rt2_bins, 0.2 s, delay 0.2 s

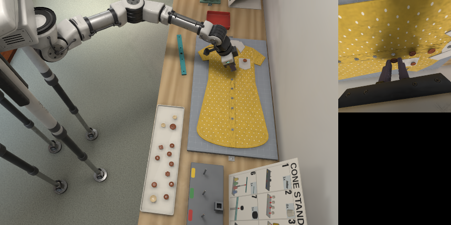R 977 -146 56, 46 -17 -87, 33 94 -1, 18. Base. Camera 438 -766 984, 16 46 -88, 94 -33 0

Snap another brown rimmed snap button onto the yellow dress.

0 128 128 122 128 128 128 255 128 128 128
